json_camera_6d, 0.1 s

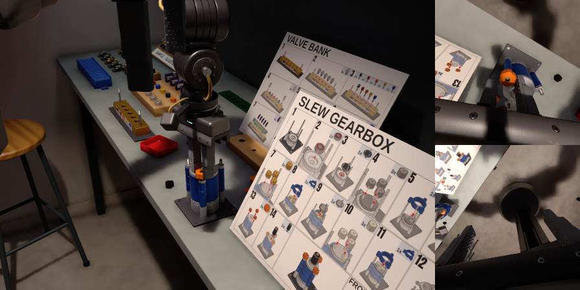R -54 -84 435, 1 89 46, -16 45 -88, 110. L -30 46 892, 2 89 46, -67 -33 66, 25. Camera 567, -1 -89 -46
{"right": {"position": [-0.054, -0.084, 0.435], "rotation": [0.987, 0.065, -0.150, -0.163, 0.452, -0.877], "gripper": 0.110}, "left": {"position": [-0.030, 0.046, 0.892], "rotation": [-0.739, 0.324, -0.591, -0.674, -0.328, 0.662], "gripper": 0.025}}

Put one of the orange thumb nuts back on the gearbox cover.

{"right": {"position": [-0.054, -0.084, 0.434], "rotation": [0.987, 0.065, -0.150, -0.163, 0.453, -0.877], "gripper": 0.110}, "left": {"position": [-0.031, 0.047, 0.892], "rotation": [-0.846, 0.253, -0.470, -0.533, -0.378, 0.757], "gripper": 0.040}}
